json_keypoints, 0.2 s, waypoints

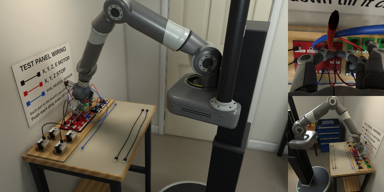R 713 103 47, 33 6 -94, 22 -97 2, 0, tips 0 -13 158, 30 95 176, 0 10 160, -30 95 176. Base. Camera -155 898 694, 43 -78 -45, -88 -48 -1
{"arm": {"points": [673.1, 95.5, 159.6, 710.7, 112.5, 46.5, 715.2, 93.0, 46.8], "thumb": [0.0, -12.9, 158.3], "index": [30.3, 95.4, 175.7], "middle": [0.0, 9.8, 160.3], "ring": [-30.3, 95.3, 175.7]}, "base": [0.0, 0.0, 0.000]}

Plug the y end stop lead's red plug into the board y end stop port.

{"arm": {"points": [672.7, 95.7, 158.8, 710.3, 112.4, 45.7, 714.7, 92.9, 46.0], "thumb": [0.0, -1.0, 150.3], "index": [30.3, 95.6, 175.5], "middle": [0.0, -8.6, 148.5], "ring": [-30.3, 95.5, 175.6]}}
